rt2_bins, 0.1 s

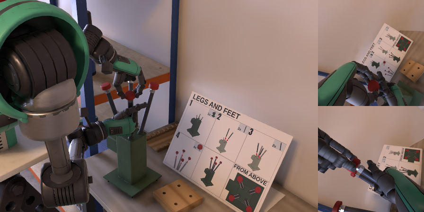R 465 15 319, 91 34 23, 37 -92 -9, 0, tips 64 98 78, 22 44 57, 5 45 53, -12 44 53, -28 41 60. L 406 -19 390, 13 16 -98, -90 44 -5, 23, tips 15 -28 123, 23 -68 125, 6 -66 124, -10 -40 63, -21 -39 57. Base. Camera -284 -741 897, 66 58 -48, 66 -75 1

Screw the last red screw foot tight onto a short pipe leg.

0 128 128 128 128 128 128 255 128 128 128 128 128 128 128 128 128 128 128 128 128 128 128 128 128 128 133 135 87 233 128 128 128 128 129 128 128 128 128 128 128 128 128 128 127 128 128 128
